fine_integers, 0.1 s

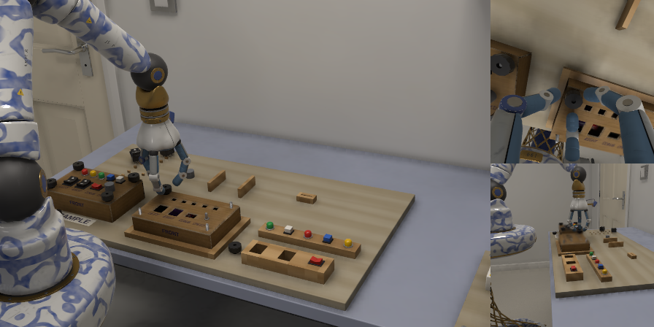R 450 0 91, 0 0 -100, -19 -98 0, 36, tips 0 -26 147, 23 13 146, -22 13 146. Base. Camera -592 -832 766, 77 46 -44, 48 -87 -7
45013,-5,9140,-31225,3059,-13,3616,0,-2603,14658,2273,1292,14623,-2250,1315,14638,0,0,0

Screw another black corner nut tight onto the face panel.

45457,1914,10821,-31373,-358,-6,3807,0,-2602,14662,2357,1360,14623,-2317,1396,14635,2,-3,1
